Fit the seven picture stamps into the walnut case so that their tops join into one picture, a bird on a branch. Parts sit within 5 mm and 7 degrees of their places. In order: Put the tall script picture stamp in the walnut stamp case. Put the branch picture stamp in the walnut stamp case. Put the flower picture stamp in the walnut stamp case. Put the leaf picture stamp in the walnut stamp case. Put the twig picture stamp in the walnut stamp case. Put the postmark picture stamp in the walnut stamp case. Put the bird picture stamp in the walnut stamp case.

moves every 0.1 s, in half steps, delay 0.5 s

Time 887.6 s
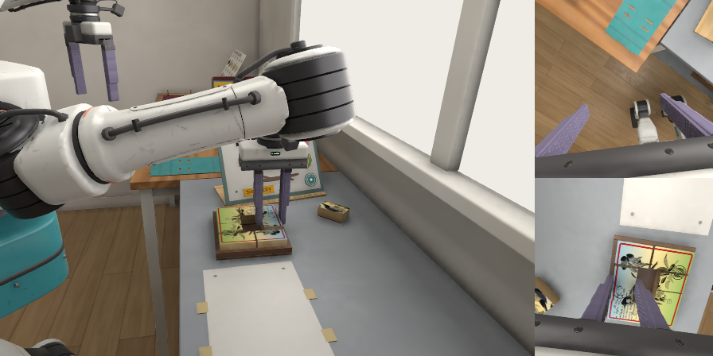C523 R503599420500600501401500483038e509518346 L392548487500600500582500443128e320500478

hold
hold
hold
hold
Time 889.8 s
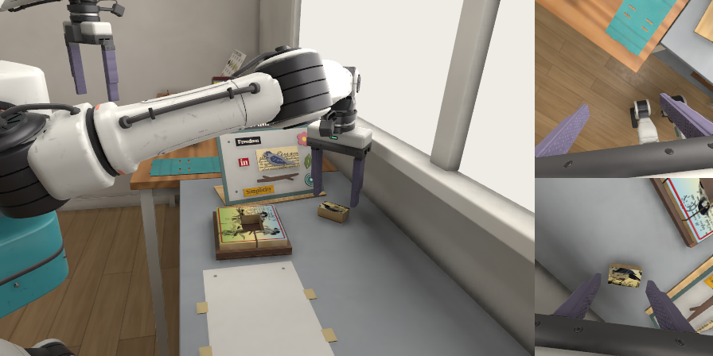C523 R540594441508599511419500558082e506520365 L392548487500600500582500443128e320500478

R500512500
R500504500
R500500500502500499460
R500500500500500500460
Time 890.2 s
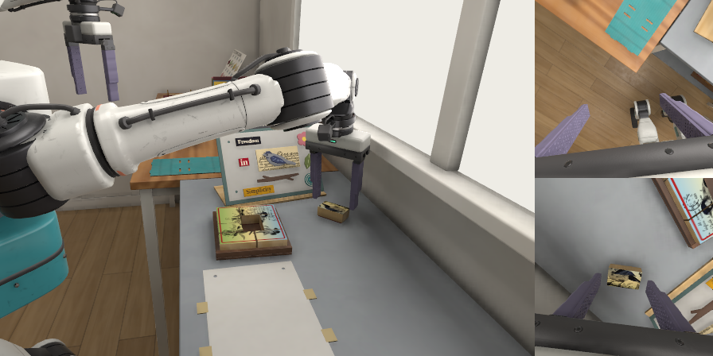C523 R540596441508599511419500558082e506520364 L392548487500600500582500443128e320500478

R500500500500500500460
hold
R500500500500500500460
R500500500500500500490
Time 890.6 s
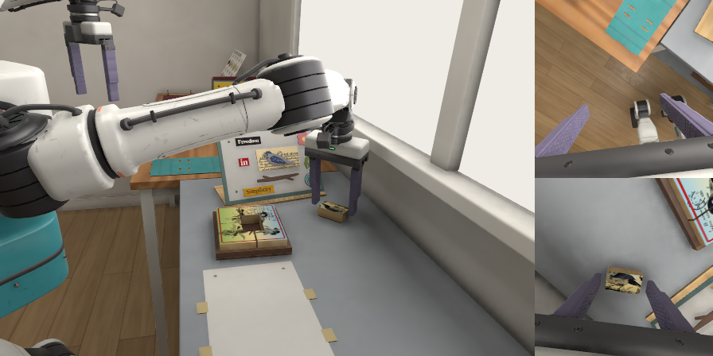C523 R540600441508599511419500558082e507522364 L392548487500600500582500443128e320500478

R500500500500500500490
R500498500500500500490
hold
hold
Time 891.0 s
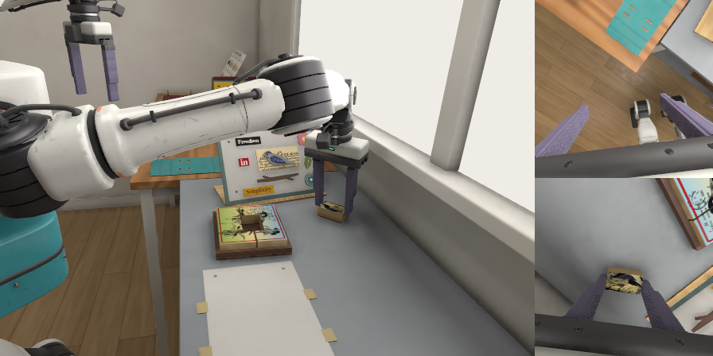C523 R540600441509599512419500558063e507522364 L392548487500600500582500443128e320500478

R500500500
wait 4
R500484500
R497466500500496500500
R482450494500476500500
R465444484498452501500
R453462479498430501500
R442486474501418502500e508494458
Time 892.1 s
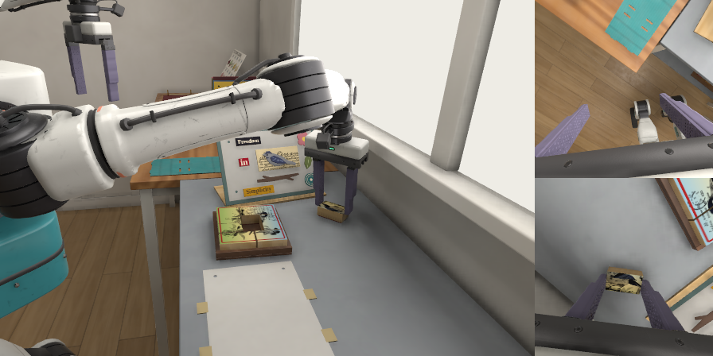C523 R540600441509599512419500558063e507522364 L392548487500600500582500443128e320500478

R438500470500412503500
R438500470498412501500
R438500470498412501500
R437500468498410501500
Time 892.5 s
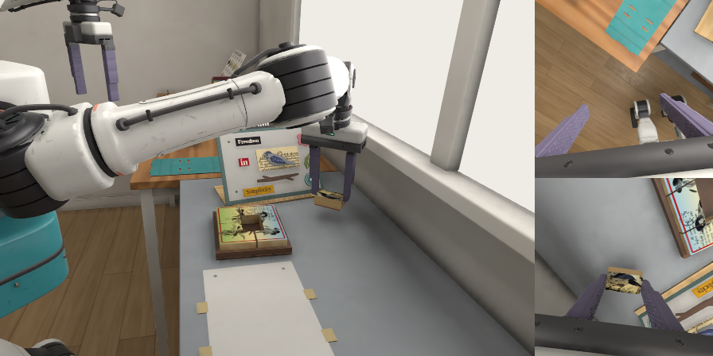C523 R536590439507599513409501542063e507518360 L392548487500600500582500443128e320500478

R438500470498410501500e501502479
R438500470498412501500e500498487
R438500470498412501500
R440500468498412501500
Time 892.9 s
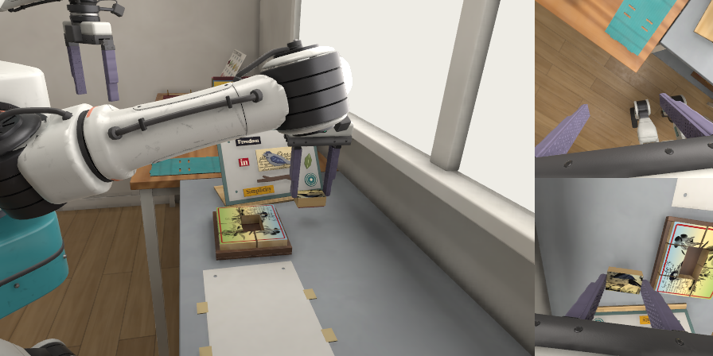C523 R523588433497599514403501477063e508518351 L392548487500600500582500443128e320500478

R444502468498416501500
R449504471501424502500
R464508480500444503500
R479512489498466501500e499498506
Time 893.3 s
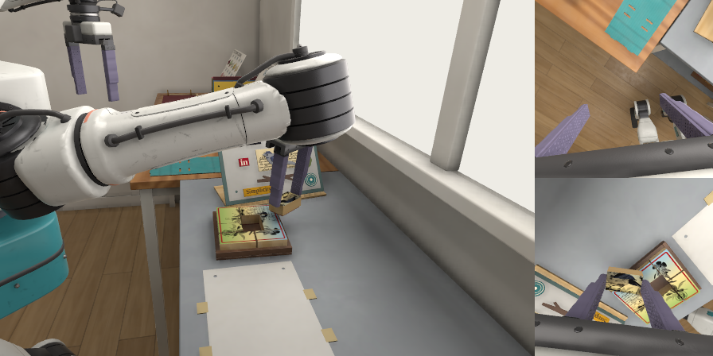C523 R509588426489599508440500420063e509519346 L392548487500600500582500443128e320500478

R491508495500484500500
R496502498500496500500
R500500500
hold
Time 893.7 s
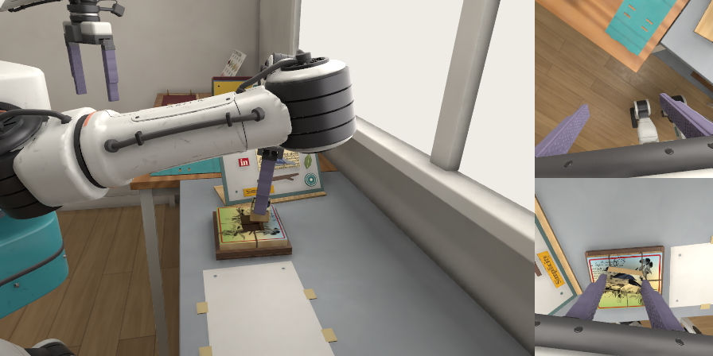C523 R496588420486599500500500400063e509521344 L392548487500600500582500443128e320500478

hold
hold
R498502501
R498506501502502499500
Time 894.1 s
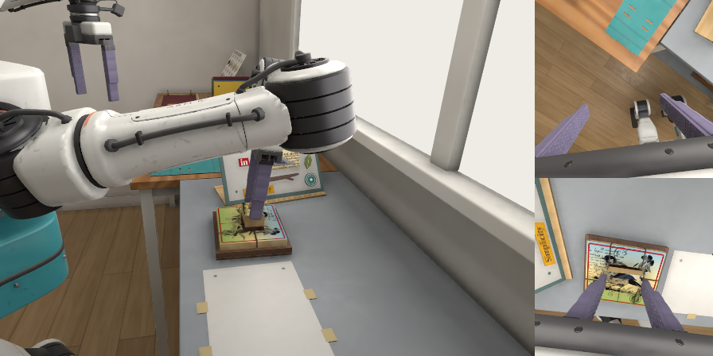C523 R493590418486599498517500401063e509520345 L392548487500600500582500443128e320500478

R498508501
R500510500
R500510500
R500510500
R500510500
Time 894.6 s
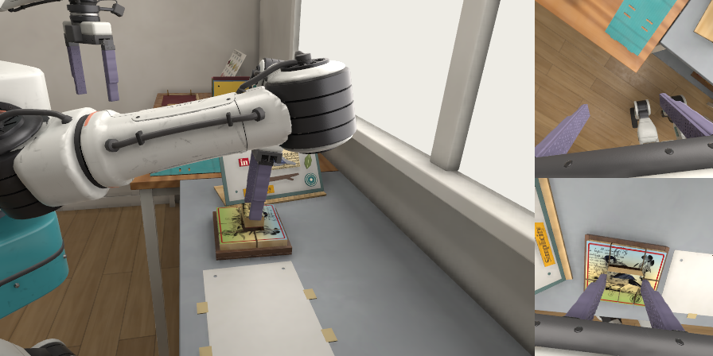C523 R493590418486599498516500401063e509520345 L392548487500600500582500443128e320500478

R500510500
R500510500
R500510500
R500510500
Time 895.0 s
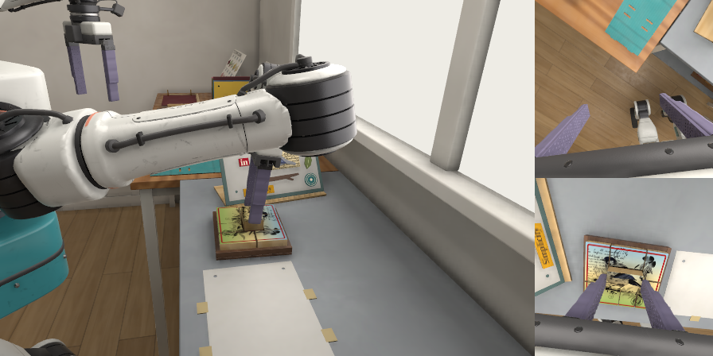C523 R493593418487599498516500401063e509521345 L392548487500600500582500443128e320500478

R500510500
R500508500500500500510
R500504500500500500509
hold
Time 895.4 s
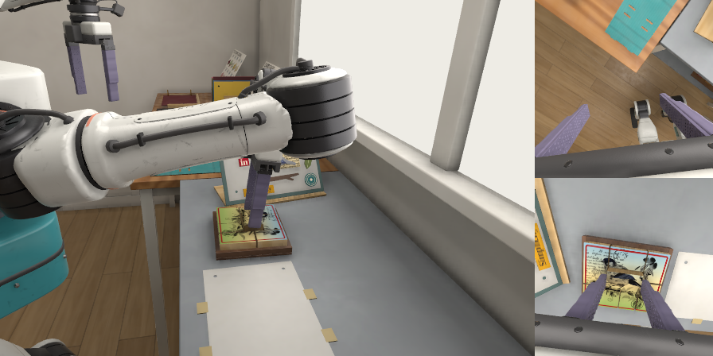C523 R493595418486599498516500401063e510522345 L392548487500600500582500443128e320500478

hold
hold
hold
hold
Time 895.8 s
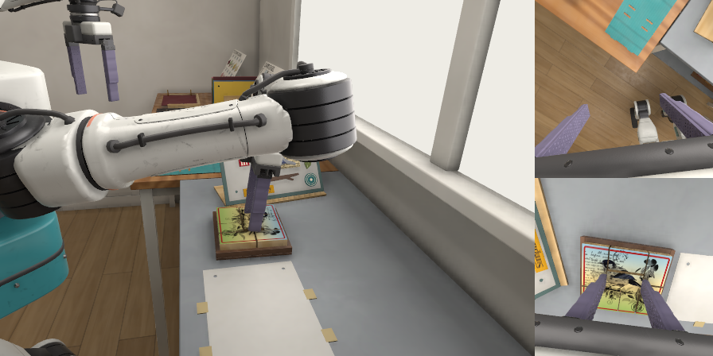C523 R493597418487599498516500401063e510523345 L392548487500600500582500443128e320500478

hold
R500488500
R500472500
R502446499
R499424498500500500507
R491412489e491464492
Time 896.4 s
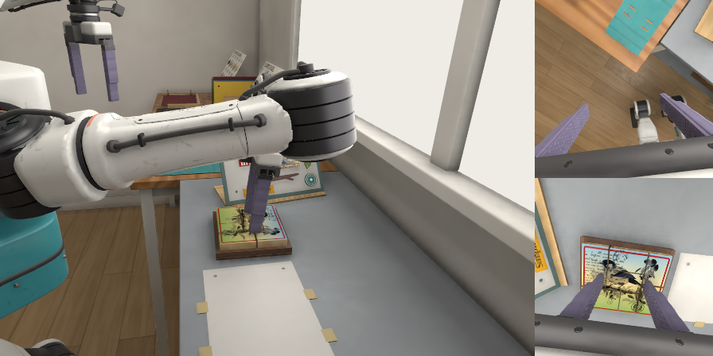C523 R493597418487599498516500401072e510523345 L392548487500600500582500443128e320500478

R482412476500500500522
R469432461
R462456451498500501506
R468478459
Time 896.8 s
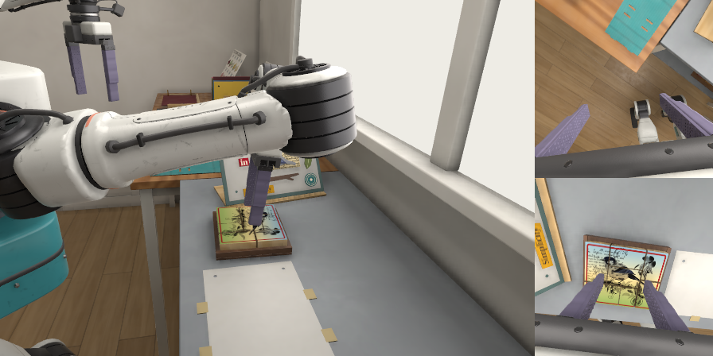C523 R493590418487599498516500401072e509521345 L392548487500600500582500443128e320500478

R478494472
R489500486
hold
hold
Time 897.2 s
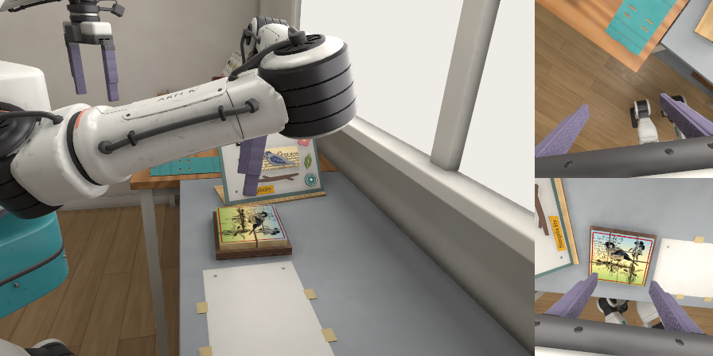C523 R489572413487599499515501401094e508515340 L392548487500600500582500443128e320500478

hold
hold
hold
hold
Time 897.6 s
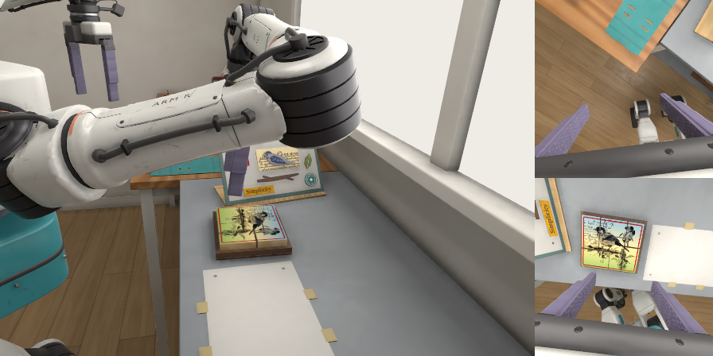C523 R484569407487599498515501401100e508515335 L392548487500600500582500443128e320500478

hold
hold
hold
hold
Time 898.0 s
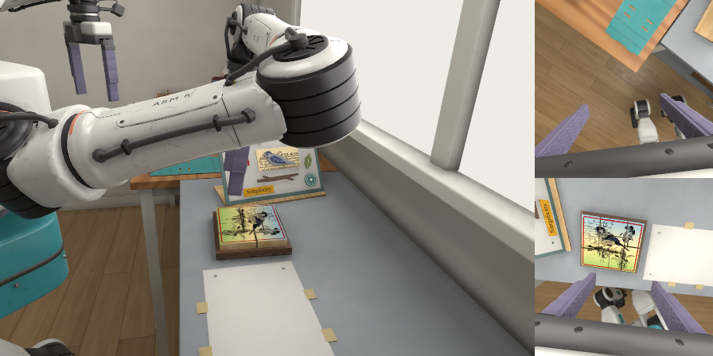C523 R484569407486599498515500401100e508515335 L392548487500600500582500443128e320500478

hold
hold
hold
hold
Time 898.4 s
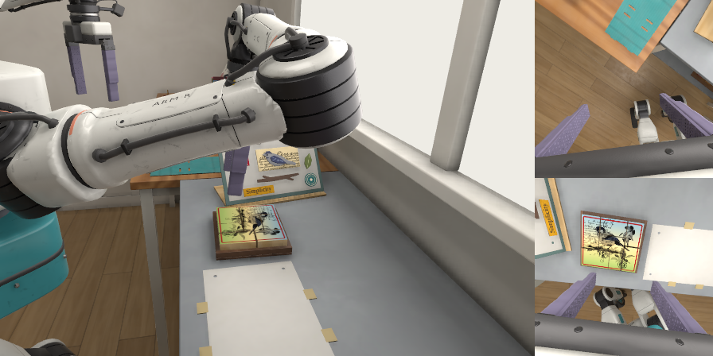C523 R483569407486599498515500401100e508515335 L392548487500600500582500443128e320500478

done
